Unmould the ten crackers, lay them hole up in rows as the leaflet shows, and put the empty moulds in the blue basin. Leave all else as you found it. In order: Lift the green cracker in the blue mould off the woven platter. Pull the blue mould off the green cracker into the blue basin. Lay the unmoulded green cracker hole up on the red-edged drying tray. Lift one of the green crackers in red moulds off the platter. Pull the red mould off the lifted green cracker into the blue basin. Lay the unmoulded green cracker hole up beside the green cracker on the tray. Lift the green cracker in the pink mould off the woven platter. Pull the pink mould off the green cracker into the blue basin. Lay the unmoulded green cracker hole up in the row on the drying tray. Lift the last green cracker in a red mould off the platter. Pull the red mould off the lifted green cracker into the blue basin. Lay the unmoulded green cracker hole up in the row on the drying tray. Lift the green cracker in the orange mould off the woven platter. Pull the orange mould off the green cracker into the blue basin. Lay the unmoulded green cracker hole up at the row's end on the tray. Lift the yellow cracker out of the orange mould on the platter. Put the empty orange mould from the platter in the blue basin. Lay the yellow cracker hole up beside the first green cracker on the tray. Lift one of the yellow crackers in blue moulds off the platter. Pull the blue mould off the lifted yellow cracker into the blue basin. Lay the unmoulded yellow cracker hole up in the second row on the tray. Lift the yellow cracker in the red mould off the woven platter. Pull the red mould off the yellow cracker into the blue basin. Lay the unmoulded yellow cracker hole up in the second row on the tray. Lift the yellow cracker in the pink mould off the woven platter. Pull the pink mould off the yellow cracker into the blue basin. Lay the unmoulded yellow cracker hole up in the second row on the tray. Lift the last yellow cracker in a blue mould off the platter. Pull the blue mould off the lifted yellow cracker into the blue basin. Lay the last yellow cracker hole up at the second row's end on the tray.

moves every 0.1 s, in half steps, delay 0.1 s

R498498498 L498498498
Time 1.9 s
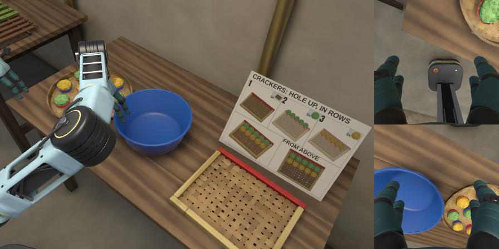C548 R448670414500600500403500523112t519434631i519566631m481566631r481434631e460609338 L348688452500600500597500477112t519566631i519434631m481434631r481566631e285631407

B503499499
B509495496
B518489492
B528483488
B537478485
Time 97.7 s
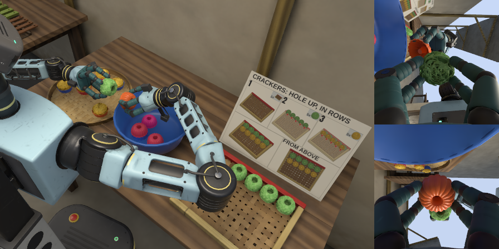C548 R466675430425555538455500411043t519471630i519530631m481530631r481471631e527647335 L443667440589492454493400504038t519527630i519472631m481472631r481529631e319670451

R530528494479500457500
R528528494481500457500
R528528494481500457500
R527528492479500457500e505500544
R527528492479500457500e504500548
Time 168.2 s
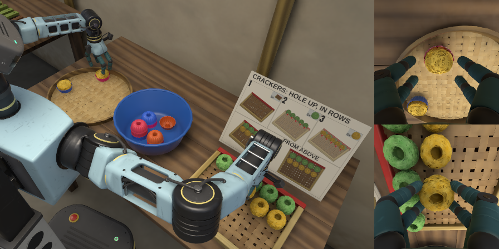C548 R564702368500600500436500423039t519472631i519527631m481527631r481474631e515627312 L418705515500600500578500438063t519540631i519460631m481460631r481540631e360642466

hold
R498500498 L498502498t500495500i500505500m500505500r500495500
R498512498 L498516498
R498526500 L500532498t500495500i500505500m500505500r500495500
R498540500 L500542498t500495500i500505500m500505500r500495500
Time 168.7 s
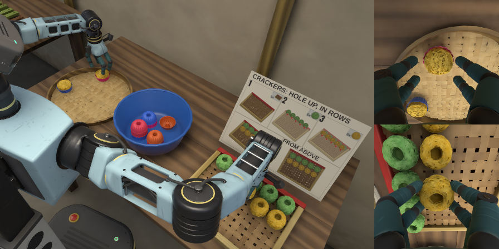C548 R564704367500600500436500423039t519472631i519527631m481527631r481474631e515627312 L418707515500600500578500438055t519536631i519464631m481464631r481536631e360643466

R498546500 L500544496t500495500i500505500m500505500r500495500
R498540498 L498532496t500495500i500505500m500505500r500495500
R496526498 L498516498t500495500i500505500m500505500r500495500
R498516498 Lt500495500i500505500m500505500r500495500
R498512498 Lt500501500i500501500m500505500r500498500
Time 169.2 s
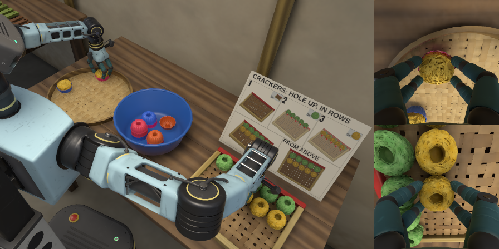C548 R564712368499600500436499423039t519472631i519527631m481527631r481474631e517629314 L419714515500600500578500438043t519529631i519470631m481470631r481530631e361646465

R498510500 Lt500499500i500504499m500504499r500496499
R498506500 Lt500495499i500509498m500509498r500491498
R498502500 Lt500490498i500514497m500513497r500486497
L498500498m500513497r500486497
Lr500486497
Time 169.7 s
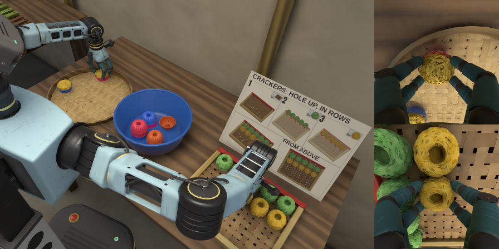C548 R564714368500600500436500423039t519472631i519527631m481527631r481474631e517630314 L419714515500600500578500438039t519528631i519472631m481472631r481529631e361646465

Lm500513497
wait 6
R496496498t500503499i500495499m500496499r500504499 L498486498498500498500
R496494498t500500499i500499500m500499500r500499500 L498466498498500496500
R496486498t500498500i500502500m500502500r500498500 L499438492493500486500
R496474498502500502500t500496500i500504500m500504500r500496500 L499418484486498479500
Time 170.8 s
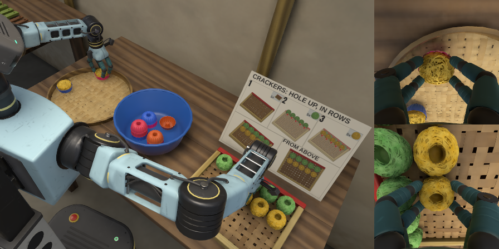C548 R564714368500600500436500423041t519471630i519528631m481527631r481473631e517629314 L419711515501600499578499438039t519527631i519472631m481472631r481529631e361646465

R488448501507498510500t500492501i500509500m500510500r500491500 L504414470482496471500
R479428508513498517500e489498485 L507424457477496468500e450480502
R452426526518496525500t499496500i500505500m500506500 L512438447477496466500
R427436542520496531500m500502500 L513448439477496464500
R404450555523494534500 L513456433475496464500
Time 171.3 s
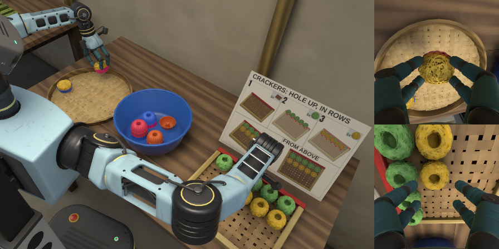C548 R559702370490599507437499422057t519463631i519536631m481536631r481464631e515628311 L421695507522597487577474442039t519527631i519472631m481472631r481529631e351641466

R392458562523494536500 L513464429475496464500
R389460565523494536500 L512468427475496464500
R389462565523494536500 L512470425475496464500
R389462565523494536500 L512470423475498464500
R387464565523494536500 L514470423475498462500
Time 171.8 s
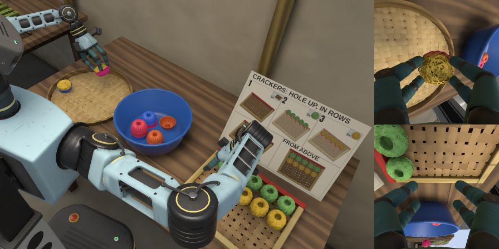C548 R535693385463590523441497419057t518463631i519536631m481536631r481464631e513628309 L425687490548583471567444451039t519527631i519472631m481472631r481529631e335645464

R387462567523496536500e506520502 L514470423475496462500
R387462567523496538500 L514470425475496464500
R387462567525496538500 L512470425477496464500
R387464565525494536500 L514470425477496464500
R387466565523494536500 L514472423475496464500
